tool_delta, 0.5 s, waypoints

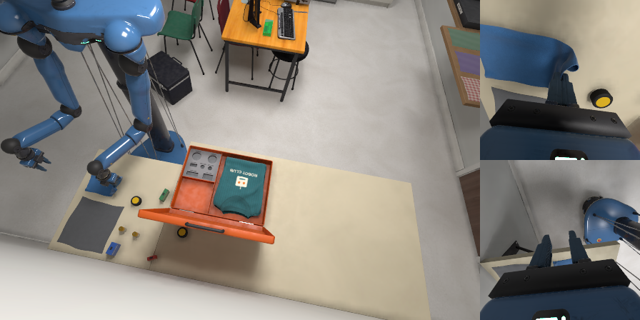R -1016 1237 529, 0 100 0, 17 0 99, 35. L -652 1309 459, -1 100 1, 98 1 -18, 3. Base. Camera 1377, 5 90 43, 100 -5 0

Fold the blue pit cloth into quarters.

R500500500 L501442480492500501497 B500500500
